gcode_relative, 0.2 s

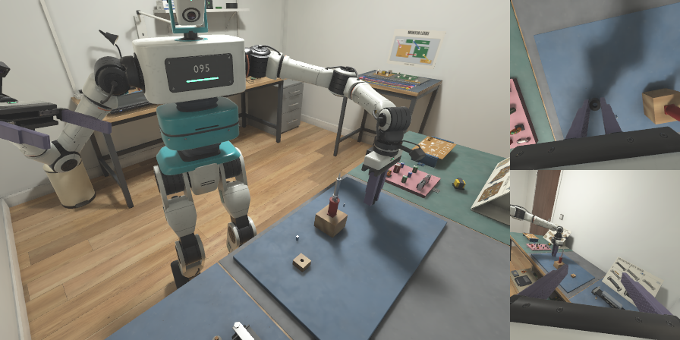R 380 -323 355, 68 72 -15, 73 -64 22, 128. L 542 381 53, 0 1 -100, 22 -98 -1, 25. Base. Camera 950 -226 560, -76 38 -53, 45 89 -1

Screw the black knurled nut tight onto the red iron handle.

T2 G91 G1 X0.4 Y-18.7 Z33.8 A0.0 B-0.2 C5.0 S0.0
